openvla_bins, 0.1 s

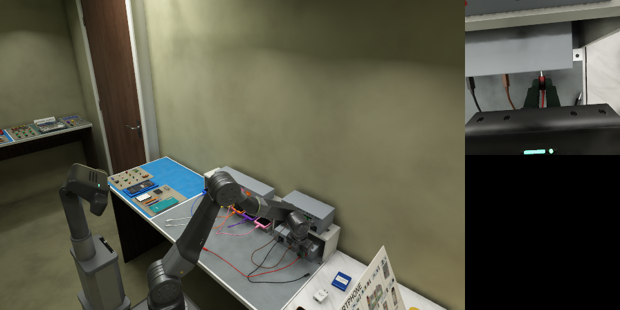R 313 456 1317, 19 78 60, 71 31 -63, 10. Base. Camera 1013, 1 -90 -43

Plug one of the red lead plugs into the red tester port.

130 127 129 128 128 128 1 128 128 128
